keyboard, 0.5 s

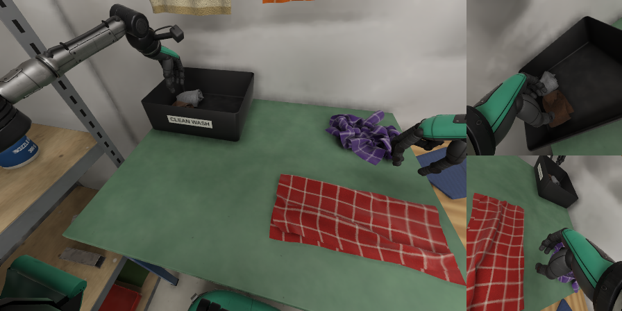R 368 315 252, 0 100 0, -70 0 71, 28, tips 15 25 124, 24 69 126, 7 68 125, -10 40 66, -21 39 60. L -203 296 602, -1 100 -3, -21 -3 -98, 48, tips 15 -15 124, 21 -78 126, 4 -78 125, -12 -79 122, -28 -81 109. Base. Head 17 41. Camera 1307, -2 74 68, 100 3 0

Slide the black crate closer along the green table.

L> d9 r3 s7 x5 thumb 0 -4 0 index 0 3 0 middle 0 2 0 ring 1 3 0 little 0 3 0
